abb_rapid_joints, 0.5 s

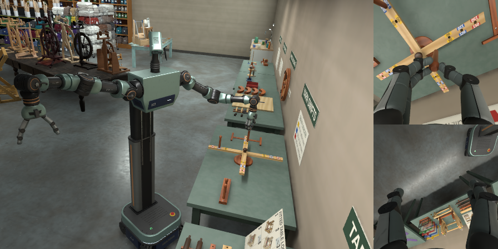R joints -16 113 23 -66 104 30, 262 -810 595, 0 0 -100, 0 100 0, 126, tips 0 -75 146, 12 74 147, -12 74 147. L joints 24 53 66 48 -99 -112, 470 614 260, 0 -1 -100, 5 100 -1, 10, tips 0 13 145, 12 -13 146, -12 -15 146. Torso joints 881. Base. Camera 1410 -1097 1170, -62 65 -43, 71 71 5
T_ROB_R: MoveAbsJ [-15.9,113.1,23.3,-65.6,103.7,29.6], vmax, fine, tool0;
T_ROB_R: g_MoveTo 126.1;
T_ROB_R: Set_thumb [0.0,-74.9,145.6];
T_ROB_R: Set_index [11.5,73.6,146.7];
T_ROB_R: Set_middle [-11.5,73.6,146.7];
T_ROB_L: MoveAbsJ [24.1,52.9,66.3,48.0,-98.6,-111.6], vmax, fine, tool0;
T_ROB_L: g_MoveTo 10.2;
T_ROB_L: Set_thumb [0.0,13.4,144.7];
T_ROB_L: Set_index [11.5,-13.2,146.1];
T_ROB_L: Set_middle [-11.5,-14.6,146.5];
Set_torso [881.3];
Set_base [0.0,0.0,0.0];

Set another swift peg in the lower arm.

T_ROB_R: MoveAbsJ [-16.2,113.1,23.2,-65.4,103.7,29.5], vmax, fine, tool0;
T_ROB_L: MoveAbsJ [34.4,54.4,39.7,42.4,-89.1,-128.9], vmax, fine, tool0;
T_ROB_L: g_MoveTo 0.0;
T_ROB_L: Set_thumb [0.0,-12.1,130.9];
T_ROB_L: Set_index [11.5,6.8,136.6];
T_ROB_L: Set_middle [-11.5,9.5,135.0];
